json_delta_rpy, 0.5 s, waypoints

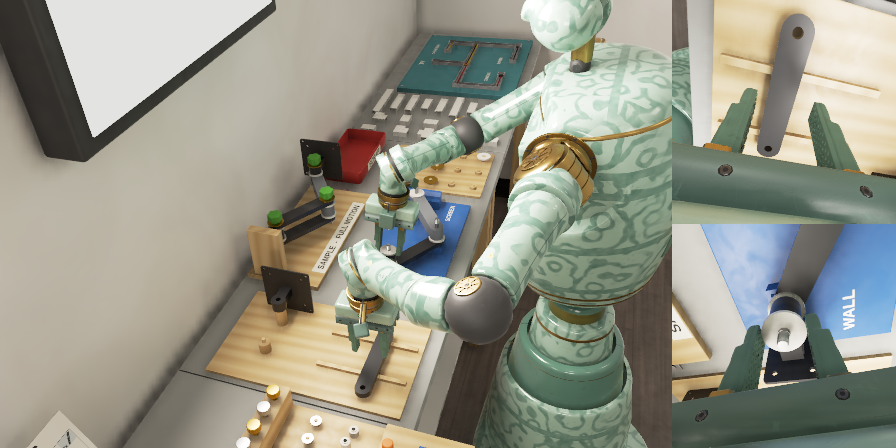R 412 122 89, 8 9 -99, -99 -6 -8, 38. L 344 410 76, 0 0 -100, 100 6 0, 48. Base. Camera -27 1202 1018, 38 -71 -59, -91 -41 -8

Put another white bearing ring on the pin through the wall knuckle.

{"right": {"position": {"x": 1.8, "y": 2.2, "z": -6.5}, "rotation": {"roll": -5.4, "pitch": 4.6, "yaw": -0.2}, "grip": 0.25}, "left": {"position": {"x": 0.0, "y": 0.1, "z": -0.1}}, "base": {"forward": 0.1, "left": 0.0, "turn_left": 0.0}}
